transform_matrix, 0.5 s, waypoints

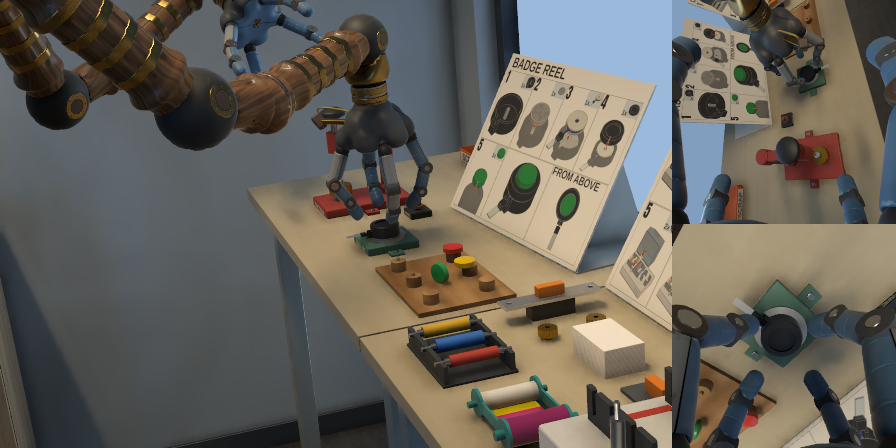R 703 143 72, 4 3 -100, 99 -10 4, 73, tips 0 -47 179, 46 0 179, 0 46 179, -46 0 179. L 634 401 296, 30 -78 -56, -93 -38 3, 195, tips 0 110 179, 110 0 179, 0 -110 179, -110 0 179. Camera 138 -1574 621, 26 92 -30, 95 -30 -11
right matrix: 0.095 0.994 0.045 0.703 0.995 -0.097 0.031 0.143 0.035 0.041 -0.999 0.072; gripper: 0.073; thumb: 0.000 -0.047 0.179; index: 0.046 0.000 0.179; middle: 0.000 0.046 0.179; ring: -0.046 0.000 0.179
left matrix: 0.234 -0.926 0.296 0.634 -0.506 -0.376 -0.777 0.401 0.830 0.032 -0.556 0.296; gripper: 0.195; thumb: 0.000 0.110 0.179; index: 0.110 0.000 0.179; middle: 0.000 -0.110 0.179; ring: -0.110 0.000 0.179

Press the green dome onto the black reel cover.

right matrix: 0.052 0.942 0.331 0.710 0.965 -0.133 0.227 0.099 0.258 0.308 -0.916 0.102; gripper: 0.079; thumb: 0.000 -0.049 0.179; index: 0.050 0.000 0.179; middle: 0.000 0.050 0.179; ring: -0.050 0.000 0.179
left matrix: 0.233 -0.926 0.297 0.634 -0.507 -0.377 -0.775 0.401 0.830 0.030 -0.558 0.297
